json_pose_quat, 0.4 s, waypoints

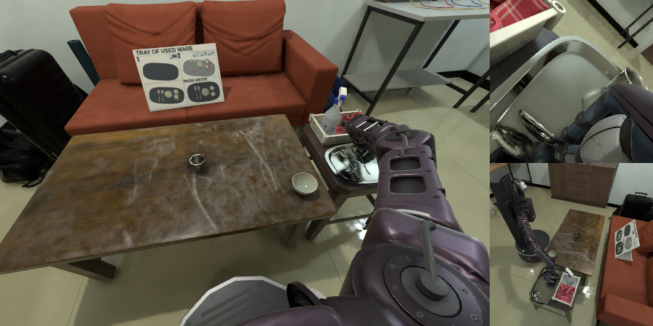R 400 -668 17, 0 0 -100, -29 -96 0, 0, tips 12 36 104, 18 42 105, 3 38 106, -11 39 102, -23 40 92. Base. Head -24 49. Camera 122 -35 568, 60 -27 -75, -41 -91 0
{"arm": {"position": [0.400, -0.668, 0.017], "rotation": [0.002, 0.989, -0.149, 0.003], "gripper": 0.000, "thumb": [0.012, 0.036, 0.104], "index": [0.018, 0.042, 0.105], "middle": [0.003, 0.038, 0.106], "ring": [-0.011, 0.039, 0.102], "little": [-0.023, 0.040, 0.092]}, "base": [0.000, 0.000, 0.000], "head": [-0.420, 0.851]}

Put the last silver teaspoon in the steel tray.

{"arm": {"position": [0.400, -0.668, 0.018], "gripper": 0.022, "thumb": [0.012, 0.020, 0.104], "index": [0.019, 0.056, 0.106], "middle": [0.003, 0.057, 0.106], "ring": [-0.011, 0.054, 0.102], "little": [-0.023, 0.060, 0.092]}}
